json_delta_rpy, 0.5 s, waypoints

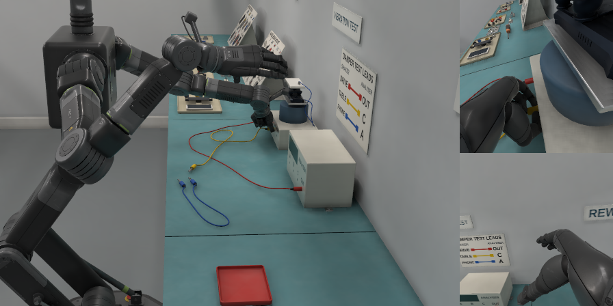R 452 -379 484, 49 63 -61, 87 -29 39, 96, tips 15 -12 123, 21 106 124, 4 106 125, -13 107 122, -28 104 102. L 638 447 36, 37 5 -93, 14 -99 0, 1, tips 15 -34 106, 18 -57 108, 7 -45 63, -10 -43 56, -22 -42 50. Base. Camera 245 -1728 823, 10 92 -37, 100 -10 2

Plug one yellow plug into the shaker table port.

{"right": {"position": {"x": 2.2, "y": 0.1, "z": -0.8}, "rotation": {"roll": 0.0, "pitch": 0.1, "yaw": 0.0}}, "left": {"position": {"x": -2.3, "y": 1.1, "z": -1.0}, "rotation": {"roll": -0.1, "pitch": 0.0, "yaw": -0.1}, "grip": 0.00, "thumb": {"thumb_x": 4.5, "thumb_y": -9.2, "thumb_z": -4.7}, "index": {"index_x": 2.1, "index_y": 9.8, "index_z": -5.6}, "middle": {"middle_x": 0.0, "middle_y": 0.0, "middle_z": -0.6}, "ring": {"ring_x": -0.1, "ring_y": -0.1, "ring_z": 0.1}, "little": {"little_x": 0.4, "little_y": 0.0, "little_z": 0.0}}, "base": {"forward": 0.2, "left": 0.0, "turn_left": 0.0}}
